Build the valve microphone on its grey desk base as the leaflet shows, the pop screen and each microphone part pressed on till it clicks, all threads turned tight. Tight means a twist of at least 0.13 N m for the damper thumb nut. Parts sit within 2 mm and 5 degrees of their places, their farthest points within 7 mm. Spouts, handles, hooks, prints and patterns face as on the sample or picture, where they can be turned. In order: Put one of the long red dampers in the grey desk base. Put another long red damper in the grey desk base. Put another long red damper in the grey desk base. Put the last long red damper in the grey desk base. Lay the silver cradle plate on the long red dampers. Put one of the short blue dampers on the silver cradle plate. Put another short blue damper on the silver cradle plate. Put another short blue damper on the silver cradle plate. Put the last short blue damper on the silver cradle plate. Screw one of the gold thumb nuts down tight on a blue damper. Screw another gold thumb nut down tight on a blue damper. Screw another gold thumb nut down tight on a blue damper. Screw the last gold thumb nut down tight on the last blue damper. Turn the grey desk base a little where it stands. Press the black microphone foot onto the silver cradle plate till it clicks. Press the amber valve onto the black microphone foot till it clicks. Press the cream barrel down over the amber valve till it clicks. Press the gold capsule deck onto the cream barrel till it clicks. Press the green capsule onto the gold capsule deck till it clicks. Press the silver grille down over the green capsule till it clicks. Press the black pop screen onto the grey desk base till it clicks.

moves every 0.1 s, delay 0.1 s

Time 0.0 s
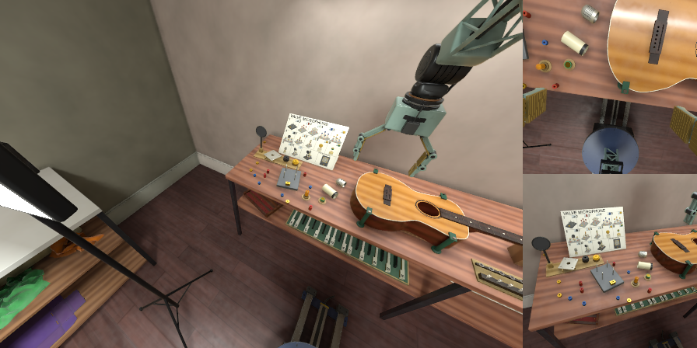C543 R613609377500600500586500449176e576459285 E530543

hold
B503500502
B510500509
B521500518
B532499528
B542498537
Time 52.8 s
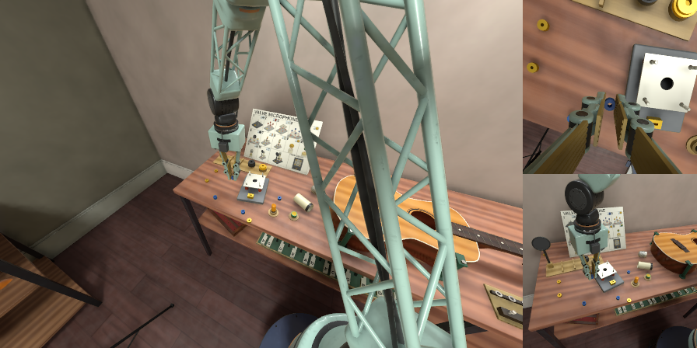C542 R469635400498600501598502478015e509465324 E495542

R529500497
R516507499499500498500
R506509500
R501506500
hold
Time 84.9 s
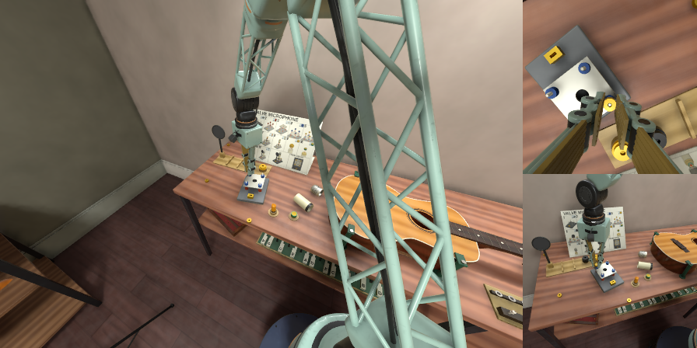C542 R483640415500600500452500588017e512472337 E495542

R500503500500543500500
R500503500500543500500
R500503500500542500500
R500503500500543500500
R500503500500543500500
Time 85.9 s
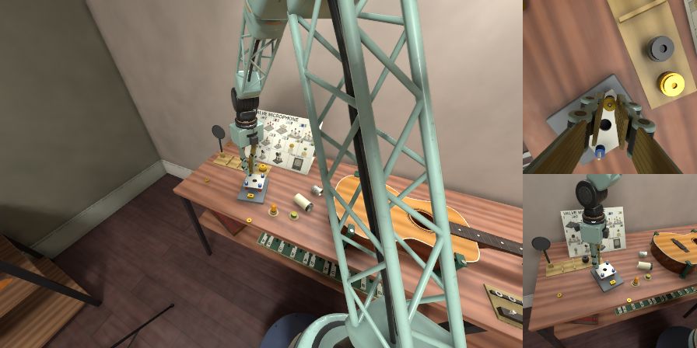C542 R483640415500600500586500551017e512472337 E495542

R500503500500543500500
R500503500500543500500
R500503500500543500500
R500503500500543500500
R500503500500542500500
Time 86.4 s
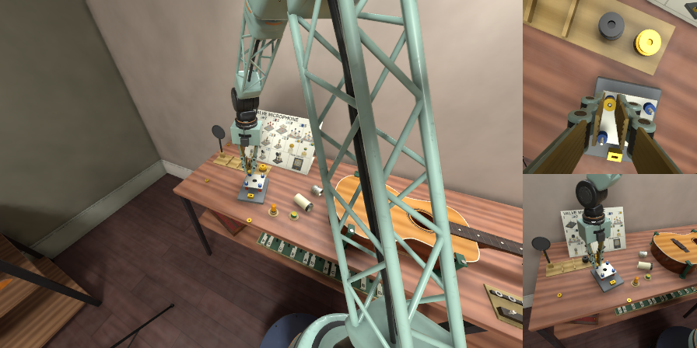C542 R483640415500600500595500470017e512472337 E495542

R500503500500543500500
R500503500500543500500
R500503500500543500500
R500503500500542500500
R500503500500542500500
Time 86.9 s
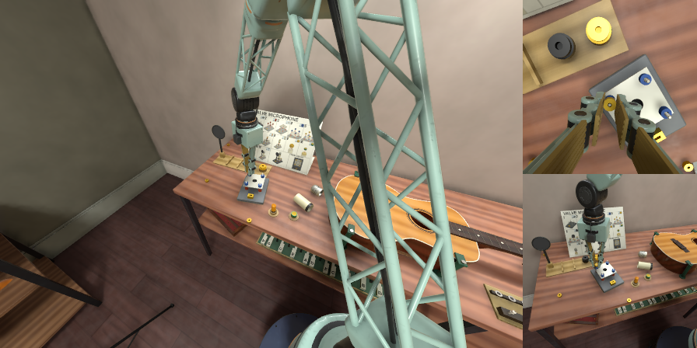C542 R483640415500600500554500416017e512472337 E495542

R500503500500543500500
R500503500500543500500
R500503500500543500500
R500503500500543500500
R500503500500543500500
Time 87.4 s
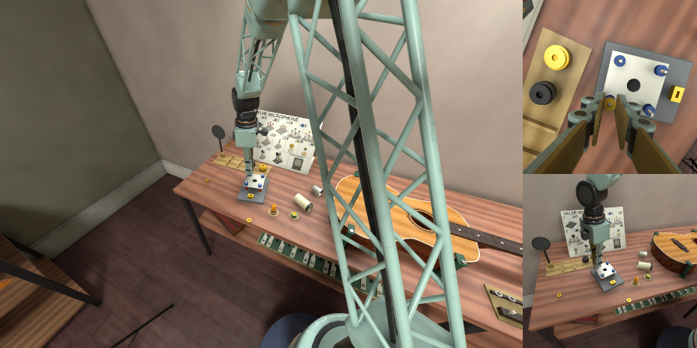C542 R483640415500600500480500402017e513472337 E495542

R500503500500542500500
R500503500500542500500
R500503500500543500500
R500503500500532500500
R500503500500516500500
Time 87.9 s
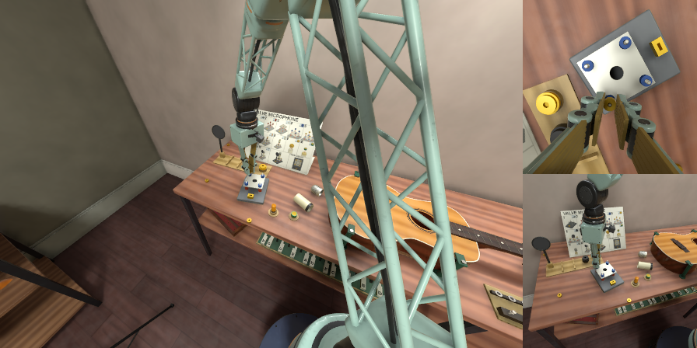C542 R483640415500600500418500442017e513472337 E495542

hold
hold
R500503500500500500510
hold
hold
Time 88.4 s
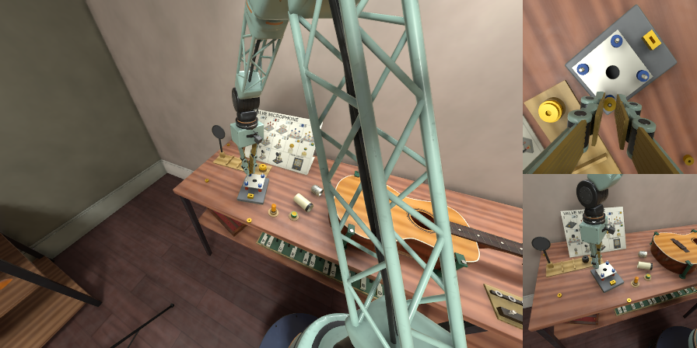C542 R483641415500600500414500448028e513472337 E495542

R500500500500499500500
R500499500500496500500
R500500500500483500500
R500500500500468500500
R500500500500459500500
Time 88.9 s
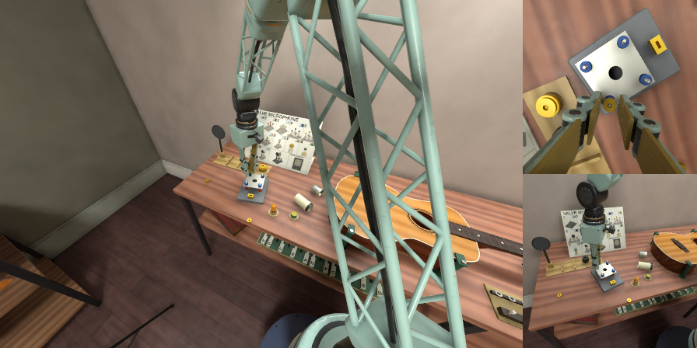C542 R483641415500600500424500435028e513472337 E495542

R500500501500457500500
R500500501500458500500
R500500500500458500500
R500500500500458500500
R500500500500458500500
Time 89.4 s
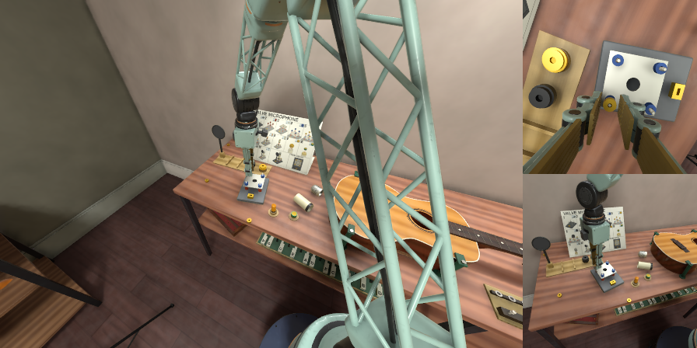C542 R483641415500600500491500400028e512473337 E495542

R500500500500458500500
R500500500500458500500
R500500501500458500500
R500500501500458500500
R500500500500458500500
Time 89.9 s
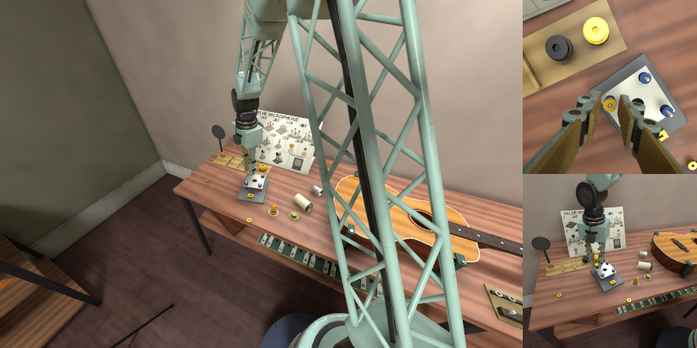C542 R483641415500600500563500422028e512473337 E495542

R500501500500458500500
R500500500500458500500
R500500500500458500500
R500500500500458500500
R500500500500458500500
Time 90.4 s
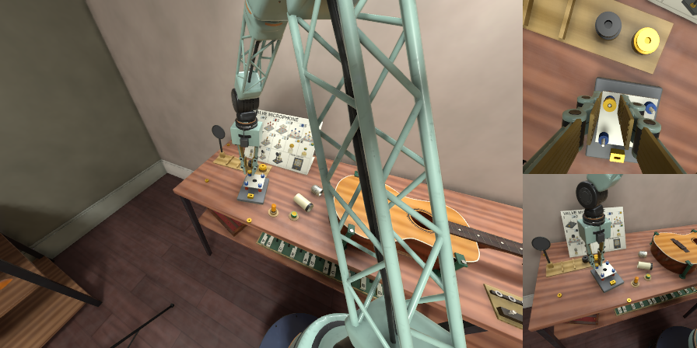C542 R483641415500600500600500496028e512473337 E495542

R499500500500458500500
R499500500500458500500
R500500500500458500500
R500500500500458500500
R500500500500458500500
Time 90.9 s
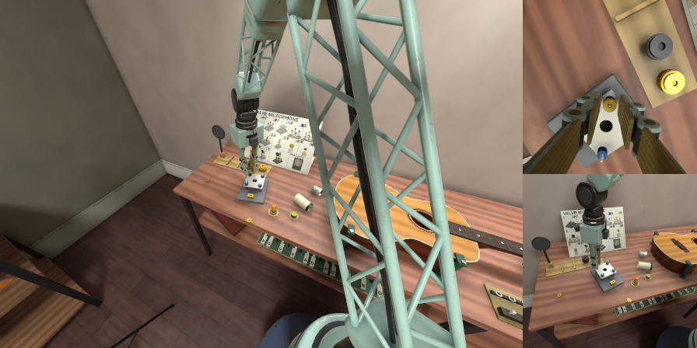C542 R483641415500600500580500560028e512473337 E495542

R500500500500458500500
R500500499500459500500
R500500499500459500500
R500500500500458500500
R500500500500458500500
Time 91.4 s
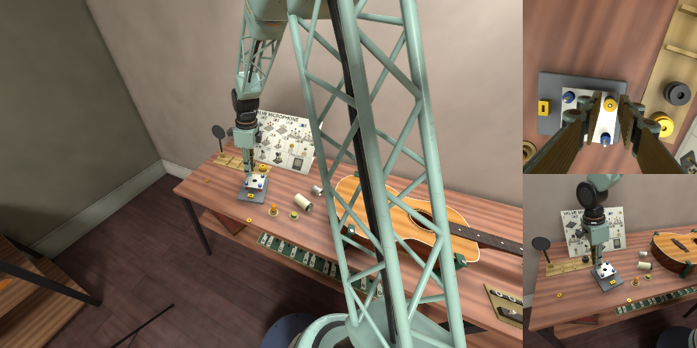C542 R483641415500600500516500599028e512472337 E495542

R500500500500458500500
R500500500500458500500
R500500500500458500500
R500500500500458500500
R500500500500458500500
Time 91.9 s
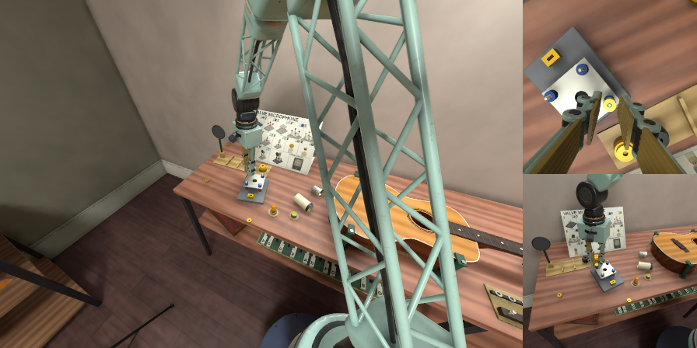C542 R483641415500600500442500582028e512472337 E495542

R500500500500458500500
R500500499500458500500
R501500499500458500500
R501500500500458500500
R500500501500458500500
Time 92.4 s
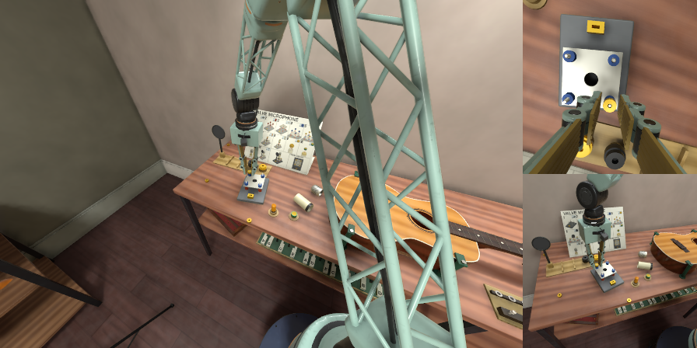C542 R483641415500600500401500511028e512472337 E495542

R500500500500469500500
R500500500500486500500
hold
R500500500500500500500
hold
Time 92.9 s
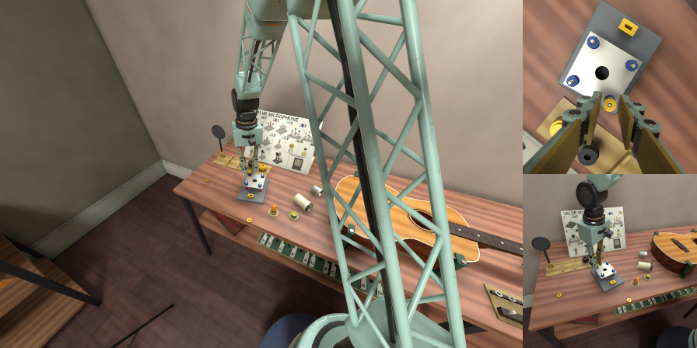C542 R483641415500600500402500483028e512472337 E495542

R500500500500500500472
hold
hold
R500500500500501500500
hold
R500500500500511500500
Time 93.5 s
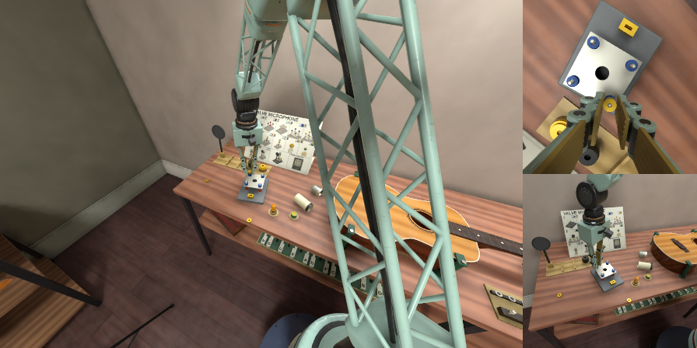C542 R483641415500600500401500483019e512472337 E495542

R500500500500527500500
R500500500500539500500
R500500500500542500500
R500500500500542500500
R500500500500542500500
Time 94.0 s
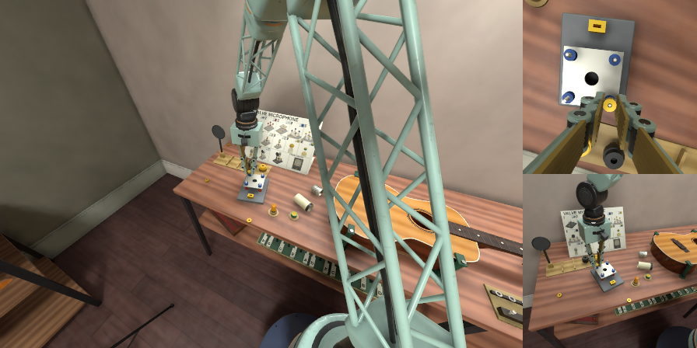C542 R483641415500600500405500532018e512473337 E495542

R500500500500542500500
R500500500500542500500
R500500500500542500500
R500500500500542500500
R500500500500542500500
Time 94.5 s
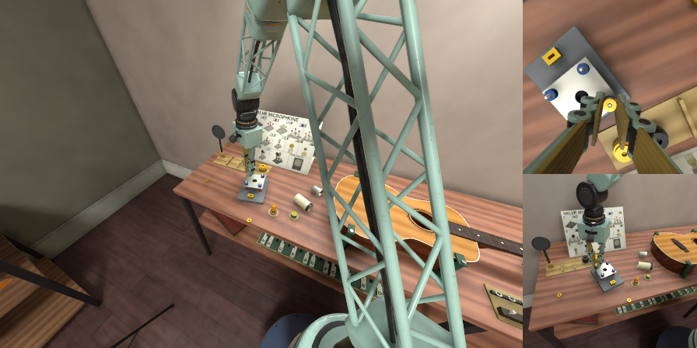C542 R483641415500600500454500589018e512473337 E495542

R500500500500542500500
R500500500500542500500
R500500500500542500500
R500500500500542500500
R500500500500542500500
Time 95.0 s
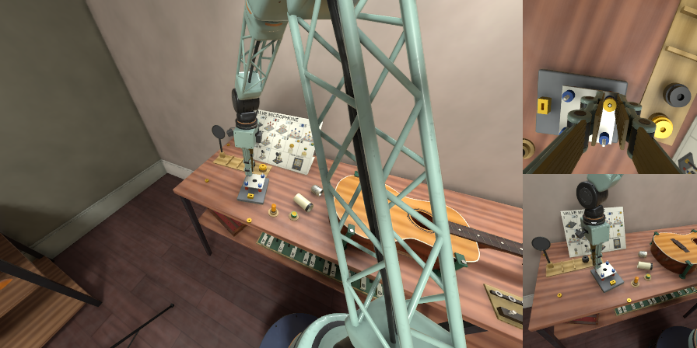C542 R483641415500600500528500596018e512472337 E495542

R500500500500542500500
R500500500500542500500
R500500500500542500500
R500500500500542500500
R500500500500542500500
